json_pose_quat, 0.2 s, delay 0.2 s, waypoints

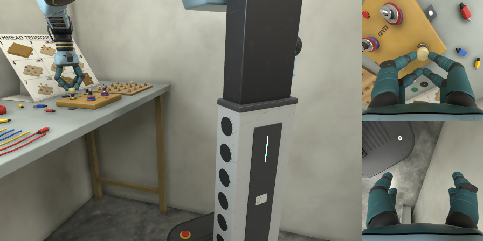R 134 -260 528, 22 -1 -98, 88 -42 20, 112, tips 19 -66 131, 19 66 131, -19 66 131, -19 -66 131. L 385 491 908, 0 0 -100, -11 99 0, 19, tips 19 17 131, 19 -18 131, -19 -6 127, -19 7 127. Base. Camera -653 503 1076, 86 -40 -31, -42 -91 -1
{"right": {"position": [0.134, -0.260, 0.528], "rotation": [0.064, 0.839, 0.534, 0.089], "gripper": 0.112, "thumb": [0.019, -0.066, 0.131], "index": [0.019, 0.066, 0.131], "middle": [-0.019, 0.066, 0.131], "ring": [-0.019, -0.066, 0.131]}, "left": {"position": [0.385, 0.491, 0.908], "rotation": [0.001, -0.057, 0.998, 0.001], "gripper": 0.019, "thumb": [0.019, 0.017, 0.131], "index": [0.019, -0.018, 0.131], "middle": [-0.019, -0.006, 0.127], "ring": [-0.019, 0.007, 0.127]}, "base": [0.000, 0.000, 0.000]}

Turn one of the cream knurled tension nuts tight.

{"right": {"rotation": [0.059, 0.839, 0.533, 0.093]}, "left": {"position": [0.376, 0.473, 0.906], "rotation": [0.000, 0.438, 0.899, 0.001], "gripper": 0.005, "thumb": [0.019, 0.009, 0.128], "index": [0.019, -0.002, 0.125], "middle": [-0.019, -0.001, 0.125], "ring": [-0.019, 0.002, 0.125]}, "base": [0.000, 0.000, -0.001]}
